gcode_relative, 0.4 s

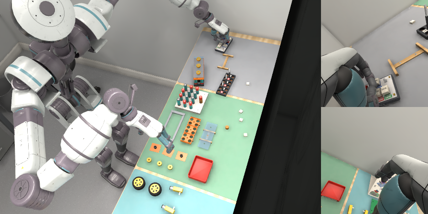R 629 -119 408, 0 0 -100, 100 0 0, 119, tips 21 -14 152, 30 130 154, 6 130 155. L 459 804 45, 6 1 -100, -98 -19 -6, 0, tips 22 -51 132, 29 -64 133, 9 -53 84. Base. Camera 1128 -562 1558, -40 42 -82, 83 54 -14

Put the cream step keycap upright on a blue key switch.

T2 G91 G1 X18.0 Y-16.1 Z32.6 A-0.2 B0.4 C6.0 S7.0
T2 M100 (thumb) -1.3 11.6 3.7
T2 M100 (index) -2.3 -11.6 3.4
T2 M100 (middle) 0.0 -1.0 4.1
